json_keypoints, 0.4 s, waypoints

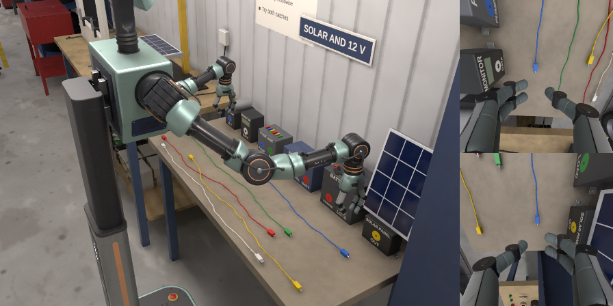R 583 -496 1058, 0 -9 -100, 100 2 0, 27, tips 0 -23 145, 12 21 146, -12 21 146. L 583 371 1059, 0 9 -100, -100 -1 0, 27, tips 0 22 146, 12 -21 147, -12 -21 147. Base. Camera -301 -1279 1964, 41 75 -52, 87 -49 -1
{"right": {"points": [582.5, -485.3, 1177.3, 559.6, -496.0, 1057.7, 606.1, -495.1, 1057.8], "thumb": [0.0, -22.7, 145.2], "index": [11.5, 20.9, 146.3], "middle": [-11.5, 20.9, 146.3]}, "left": {"points": [583.4, 360.6, 1178.5, 559.7, 370.9, 1059.0, 606.3, 371.2, 1058.9], "thumb": [0.0, 22.3, 145.7], "index": [11.5, -21.3, 146.8], "middle": [-11.5, -21.3, 146.8]}, "base": [0.0, 0.0, 0.000]}

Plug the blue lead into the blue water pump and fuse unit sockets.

{"right": {"points": [582.2, -485.0, 1076.0, 559.3, -495.7, 956.4, 605.7, -494.8, 956.4], "thumb": [0.0, -23.1, 144.9], "index": [11.5, 21.1, 146.2], "middle": [-11.5, 21.1, 146.2]}, "left": {"points": [583.0, 360.6, 1078.0, 559.2, 370.9, 958.6, 606.0, 371.2, 958.4], "thumb": [0.0, 22.6, 145.8], "index": [11.5, -21.9, 147.1], "middle": [-11.5, -21.9, 147.1]}}
